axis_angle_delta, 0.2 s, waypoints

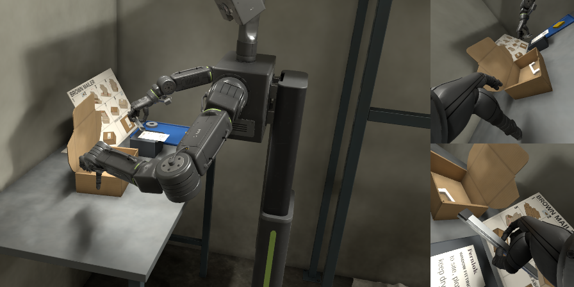R 519 -276 988, 19 8 -98, 79 58 20, 7, tips 15 25 90, 16 51 92, 5 38 52, -9 35 47, -18 35 43. L 465 235 1003, 21 -28 -94, -57 75 -35, 81, tips 12 11 103, 20 -89 104, 6 -89 105, -9 -34 56, -18 -33 51. Base. Camera -125 1455 1699, 16 -91 -39, -98 -20 7

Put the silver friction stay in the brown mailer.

right position: 2.0 5.8 0.1; rotation: 0.20 -0.24 -0.95 12.1; gripper: 0.0; thumb: 0.1 0.9 -0.4; index: 0.1 -0.9 -0.4; middle: 0.0 0.0 0.0; ring: 0.0 0.0 0.0; little: 0.0 -0.1 0.1
left position: 0.0 0.0 0.0; thumb: 0.0 -0.1 0.1; index: 0.0 0.0 0.0; middle: 0.0 0.0 0.0; ring: 0.0 0.0 0.1; little: 0.0 0.0 0.0
base: 0.0 0.0 0.0
